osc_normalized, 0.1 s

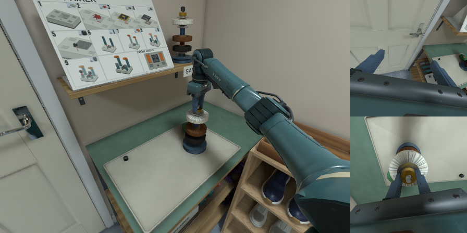R 590 -390 226, 0 0 -100, -38 92 0, 33. L 354 430 428, 86 -16 -48, -16 -99 5, 110. Base. Head -27 32. Camera 109 -40 553, 76 -38 -53, -45 -89 0

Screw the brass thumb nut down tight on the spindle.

[-0.005, 0.003, 0.000, 0.000, 0.001, -0.005, 0.15, 0.000, 0.000, 0.000, 0.000, 0.000, 0.000, -1.00, 0.000, 0.000, 0.000, 0.000, 0.000]
